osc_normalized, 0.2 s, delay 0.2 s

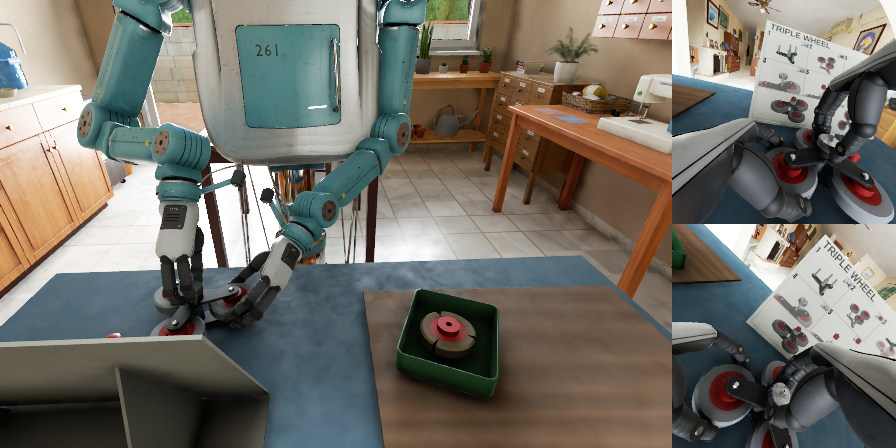R 418 -186 71, -1 -1 -100, 99 -14 -1, 30, tips 15 24 125, 24 69 125, 6 70 126. L 405 -127 27, 9 -82 -57, -99 -12 1, 72, tips 15 -5 124, 24 -91 126, 6 -92 125. Base. Camera 904 -17 437, -87 12 -48, 14 99 -1

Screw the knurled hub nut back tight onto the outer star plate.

[0.000, 0.004, -0.002, -0.002, 0.000, 0.574, 0.22, 0.000, 0.000, 0.000, 0.000, 0.000, 0.000, 0.006, -0.002, -0.006, 0.000, 0.000, 0.000, 0.000, 0.000, 0.000, -0.18, 0.000, 0.000, 0.000, 0.000, 0.000, 0.000, 0.000, 0.000, 0.000, 0.000, 0.000, 0.000]
